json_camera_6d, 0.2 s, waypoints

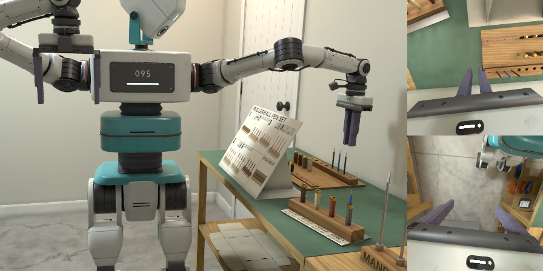R -351 -95 1043, -3 98 21, 98 -1 20, 128. L 513 23 1403, -4 98 21, -32 -21 92, 18. Base. Camera 486, 3 -98 -21
{"right": {"position": [-0.351, -0.095, 1.043], "rotation": [-0.197, -0.210, 0.958, 0.980, -0.012, 0.199], "gripper": 0.128}, "left": {"position": [0.513, 0.023, 1.403], "rotation": [-0.946, 0.029, -0.323, -0.322, -0.208, 0.924], "gripper": 0.018}, "base": [0.000, 0.000, 0.000]}

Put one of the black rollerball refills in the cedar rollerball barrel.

{"right": {"position": [-0.351, -0.095, 1.042], "rotation": [-0.197, -0.210, 0.957, 0.980, -0.011, 0.200], "gripper": 0.128}, "left": {"position": [0.530, 0.016, 1.453], "rotation": [-0.957, 0.029, -0.289, -0.288, -0.204, 0.936], "gripper": 0.018}, "base": [0.000, 0.000, 0.000]}
